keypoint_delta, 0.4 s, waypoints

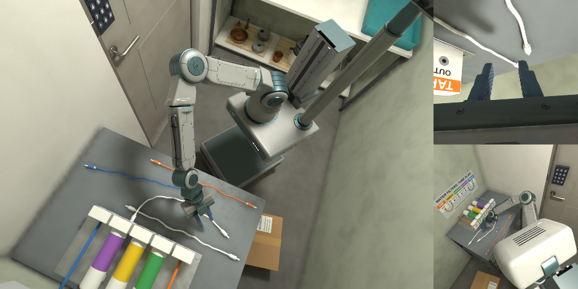R 46 921 46, 35 74 -57, 84 1 54, 34. Base. Camera 1004, 9 93 36, 100 -10 0

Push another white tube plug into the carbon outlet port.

R535520473531501510523501534 B500500500
